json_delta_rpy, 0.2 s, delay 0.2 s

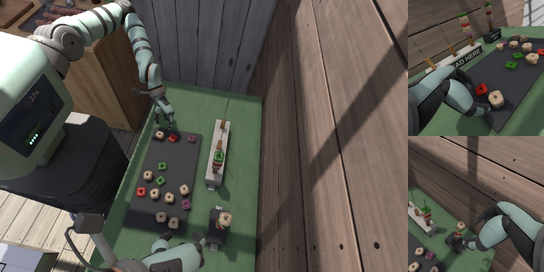R 546 -210 373, -8 41 -91, 98 18 0, 19, tips 13 17 104, 13 62 105, 5 36 62. L 363 190 71, -14 -44 -89, -95 30 0, 26, tips 13 -12 104, 13 -67 105, 5 -36 62. Base. Camera 566 -229 751, -4 51 -86, 98 17 6

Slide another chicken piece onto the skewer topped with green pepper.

{"left": {"position": {"x": -4.0, "y": -10.2, "z": -13.1}, "rotation": {"roll": 0.0, "pitch": 0.0, "yaw": -0.6}, "grip": 0.32, "thumb": {"thumb_x": -0.1, "thumb_y": -1.7, "thumb_z": 0.0}, "index": {"index_x": 0.1, "index_y": 1.9, "index_z": -0.1}}}
